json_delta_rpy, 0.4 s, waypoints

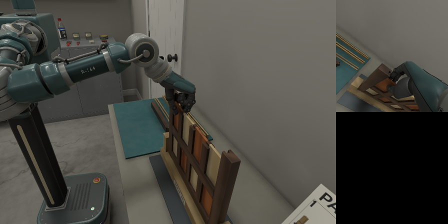R 563 -432 268, 4 -1 -100, 99 15 3, 5, tips 15 36 124, 23 57 125, 6 56 125, -10 43 56, -22 41 51. Base. Camera 425 -944 571, 17 85 -51, 98 -19 1

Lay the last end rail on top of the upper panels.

{"arm": {"position": {"x": 0.0, "y": 0.2, "z": 0.0}, "grip": 0.20, "thumb": {"thumb_x": 0.0, "thumb_y": -6.5, "thumb_z": -0.1}, "index": {"index_x": 0.0, "index_y": 6.7, "index_z": -0.2}, "middle": {"middle_x": 0.0, "middle_y": 8.0, "middle_z": 0.0}, "ring": {"ring_x": 0.0, "ring_y": -1.0, "ring_z": 3.0}, "little": {"little_x": 1.0, "little_y": -2.0, "little_z": 5.0}}}
